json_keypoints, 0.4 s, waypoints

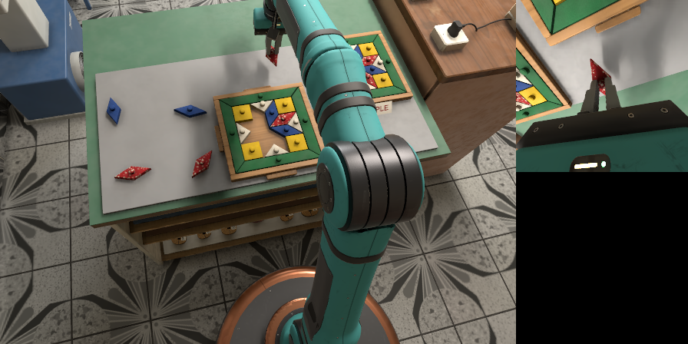R 828 -43 80, 0 0 -100, 13 99 0, 12. Base. Camera 147 191 815, 39 -14 -91, -22 -97 5
{"arm": {"points": [828.3, -43.1, 199.7, 825.9, -59.1, 79.7, 830.3, -27.1, 79.6]}, "base": [0.0, 0.0, 0.000]}

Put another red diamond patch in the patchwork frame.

{"arm": {"points": [695.1, 14.9, 204.6, 695.6, 4.3, 84.6, 693.2, 24.5, 84.6]}, "base": [0.2, 0.2, 0.000]}
